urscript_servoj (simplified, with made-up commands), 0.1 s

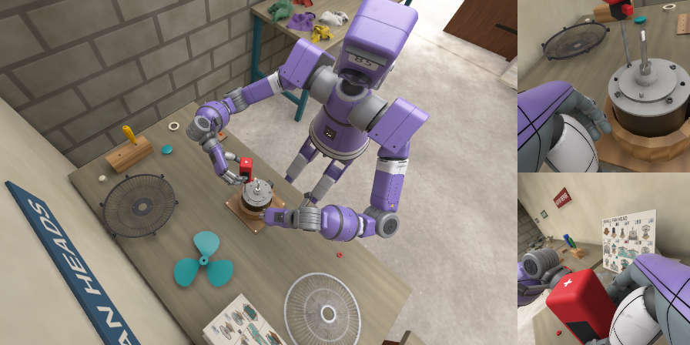R joints 54 41 -22 96 110 -77 12, 438 -100 284, -54 69 -48, 78 62 2, 36, tips 15 19 124, 20 70 125, 4 71 125, -12 71 121. L joints 53 34 -38 108 66 -79 0, 426 61 134, -26 -11 -96, -61 79 8, 46, tips 15 -16 124, 24 -77 126, 6 -77 126, -10 -40 66. Torso joints 484. Base. Camera 760 199 1040, -41 -30 -86, -69 72 8
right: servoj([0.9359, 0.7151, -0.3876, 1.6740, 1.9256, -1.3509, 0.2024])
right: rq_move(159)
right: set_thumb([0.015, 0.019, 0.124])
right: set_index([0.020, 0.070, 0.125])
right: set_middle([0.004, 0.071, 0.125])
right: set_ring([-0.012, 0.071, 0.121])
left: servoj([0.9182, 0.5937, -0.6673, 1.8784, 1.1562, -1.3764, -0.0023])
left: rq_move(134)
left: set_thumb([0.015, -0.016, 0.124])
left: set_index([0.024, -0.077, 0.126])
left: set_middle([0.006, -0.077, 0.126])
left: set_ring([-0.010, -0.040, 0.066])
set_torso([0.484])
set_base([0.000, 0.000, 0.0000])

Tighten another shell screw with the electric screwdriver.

right: servoj([0.9329, 0.7155, -0.3931, 1.6725, 1.9188, -1.3529, 0.2020])
right: rq_move(199)
right: set_thumb([0.015, 0.052, 0.114])
right: set_index([0.020, 0.052, 0.119])
right: set_middle([0.005, 0.062, 0.122])
right: set_ring([-0.012, 0.068, 0.121])
left: servoj([0.9200, 0.5929, -0.6673, 1.8773, 1.1564, -1.3773, -0.0023])
left: rq_move(133)
left: set_ring([-0.010, -0.040, 0.065])
